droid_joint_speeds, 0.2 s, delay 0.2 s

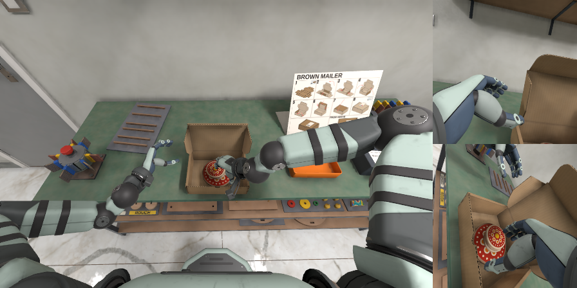R joints 108 29 58 127 37 33 -42, 422 -27 904, 5 4 -100, 79 61 6, 67, tips 13 0 105, 18 79 105, 3 79 106, -10 79 102. L joints 79 66 45 129 -57 25 -65, 477 159 970, 50 -79 -36, -86 -39 -33, 60, tips 12 -3 105, 18 -76 106, 3 -76 106, -11 -76 103. Torso joints 740. Base. Head 0 52. Camera 128 2 1466, 61 0 -79, 0 -100 0

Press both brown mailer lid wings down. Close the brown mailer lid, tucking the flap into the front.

[0.02, 1.20, -0.26, 0.30, -0.60, -0.32, -1.40, 0.14, 0.000, 0.000, 0.000, 0.000, 0.000, 0.000, 0.000, 0.000, 0.000, 0.000, 0.000, 0.000, 0.33, 0.05, -0.01, -0.28, 0.20, -0.69, -0.39, 0.15, 0.000, 0.000, 0.000, 0.000, 0.000, 0.000, 0.000, 0.000, 0.000, 0.000, 0.000, 0.000, 0.000, 0.000, 0.000, 0.00, 0.00, 0.00]
